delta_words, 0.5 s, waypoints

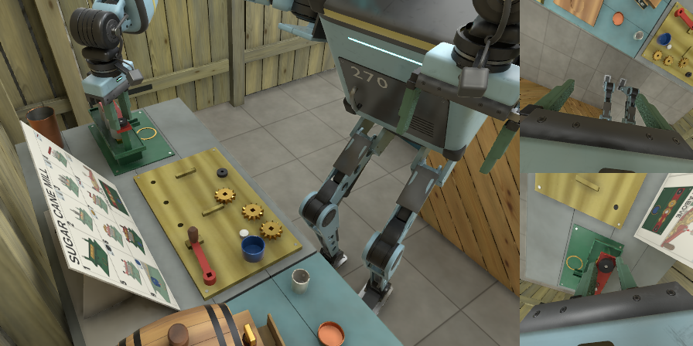R -302 516 739, 1 100 1, -36 1 -93, 34. L 261 326 426, 0 100 0, -73 0 68, 110. Base. Camera 641, 2 67 74, 100 -2 0

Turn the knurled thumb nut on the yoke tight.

R up 1 away 1 ccw 66 L right 0 B500500500
